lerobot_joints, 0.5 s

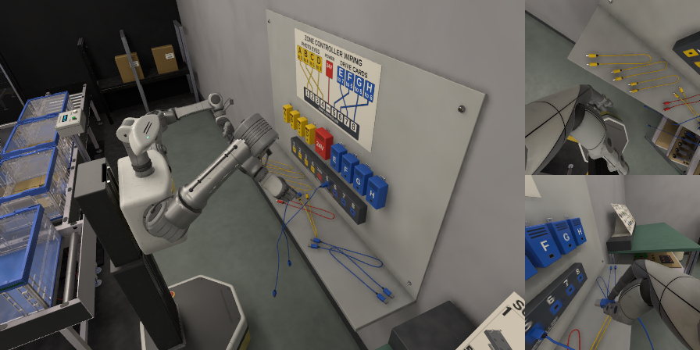R joints 126 33 -118 112 -98 89 22, 572 -130 994, 69 -4 -73, -3 -100 2, 0, tips 17 39 134, 17 63 135, 7 48 68, -11 47 59. L joints 10 86 -5 92 -61 89 -109, 463 408 990, -23 -89 -38, -37 -28 89, 104, tips 9 10 133, 25 -112 135, 6 -113 135, -11 -113 131. Torso joints 632. Base. Camera 160 -1030 1856, 24 76 -60, 93 -37 -10
{"right_j1.pos": 125.9, "right_j2.pos": 32.6, "right_j3.pos": -118.4, "right_j4.pos": 112.3, "right_j5.pos": -97.6, "right_j6.pos": 89.5, "right_j7.pos": 22.4, "right_grip.pos": 0, "right_thumb_x.pos": 16.7, "right_thumb_y.pos": 39.0, "right_thumb_z.pos": 133.7, "right_index_x.pos": 17.1, "right_index_y.pos": 63.0, "right_index_z.pos": 135.2, "right_middle_x.pos": 7.4, "right_middle_y.pos": 48.4, "right_middle_z.pos": 67.8, "right_ring_x.pos": -10.9, "right_ring_y.pos": 47.2, "right_ring_z.pos": 59.5, "left_j1.pos": 10.4, "left_j2.pos": 86.2, "left_j3.pos": -5.2, "left_j4.pos": 92.2, "left_j5.pos": -60.7, "left_j6.pos": 88.8, "left_j7.pos": -108.7, "left_grip.pos": 100, "left_thumb_x.pos": 8.8, "left_thumb_y.pos": 10.0, "left_thumb_z.pos": 133.1, "left_index_x.pos": 24.9, "left_index_y.pos": -112.4, "left_index_z.pos": 134.9, "left_middle_x.pos": 6.5, "left_middle_y.pos": -112.6, "left_middle_z.pos": 135.3, "left_ring_x.pos": -11.4, "left_ring_y.pos": -113.2, "left_ring_z.pos": 131.3, "t1.pos": 632.5, "forward.pos": 0.0, "left.pos": 0.0, "turn_left.pos": 0.0}

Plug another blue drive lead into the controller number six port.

{"right_j1.pos": 116.8, "right_j2.pos": 29.0, "right_j3.pos": -121.0, "right_j4.pos": 92.7, "right_j5.pos": -103.2, "right_j6.pos": 84.4, "right_j7.pos": 11.5, "right_grip.pos": 0, "right_thumb_x.pos": 22.5, "right_thumb_y.pos": 81.8, "right_thumb_z.pos": 110.1, "right_index_x.pos": 27.1, "right_index_y.pos": 19.0, "right_index_z.pos": 106.3, "right_middle_x.pos": 7.4, "right_middle_y.pos": 48.3, "right_middle_z.pos": 67.9, "right_ring_x.pos": -10.8, "right_ring_y.pos": 47.1, "right_ring_z.pos": 59.0, "left_j1.pos": 10.2, "left_j2.pos": 86.3, "left_j3.pos": -5.1, "left_j4.pos": 92.2, "left_j5.pos": -60.6, "left_j6.pos": 88.8, "left_j7.pos": -108.8, "left_grip.pos": 100, "left_thumb_x.pos": 8.8, "left_thumb_y.pos": 9.9, "left_thumb_z.pos": 133.1, "left_index_x.pos": 24.9, "left_index_y.pos": -112.5, "left_index_z.pos": 134.8, "left_middle_x.pos": 6.5, "left_middle_y.pos": -112.6, "left_middle_z.pos": 135.3, "left_ring_x.pos": -11.4, "left_ring_y.pos": -113.2, "left_ring_z.pos": 131.3, "t1.pos": 632.6, "forward.pos": 0.1, "left.pos": -0.1, "turn_left.pos": 0.0}
